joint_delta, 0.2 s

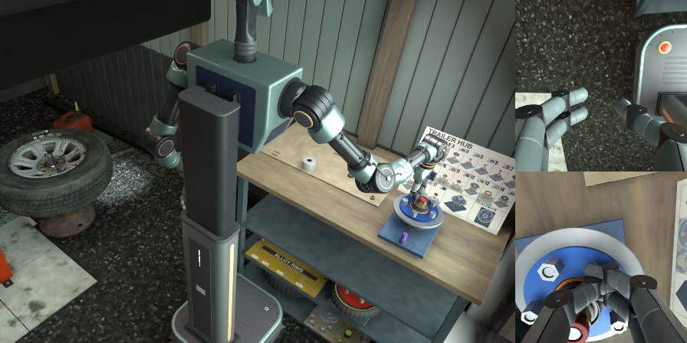R joints 21 37 71 35 -94 -6, 499 -509 978, 2 0 -100, 99 -10 2, 0, tips 0 13 132, 12 -9 141, -12 -11 139. L joints -32 8 72 0 -41 89, 103 331 659, -2 12 -99, -8 -99 -12, 30, tips 0 24 145, 12 -23 147, -12 -23 147. Torso joints 886. Base. Camera -888 -731 2028, 64 45 -62, 61 -79 6

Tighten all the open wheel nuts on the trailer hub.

R502504506504488500500t500475513i500521505m500522507 L500500501500499500501t500500500i500500500m500500500 B500500500
